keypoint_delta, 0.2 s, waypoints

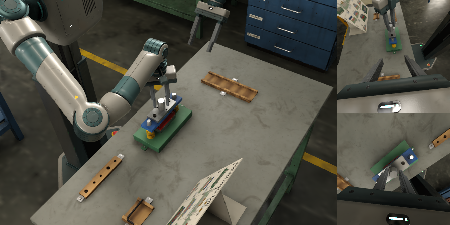R -90 1071 1029, 0 100 0, -99 0 -12, 39. L 74 975 1254, -37 77 -53, -81 0 58, 79. Base. Camera 1214, -4 74 67, 100 6 0

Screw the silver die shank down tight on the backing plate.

R500500500505500502495500499 L500500500 B500500500
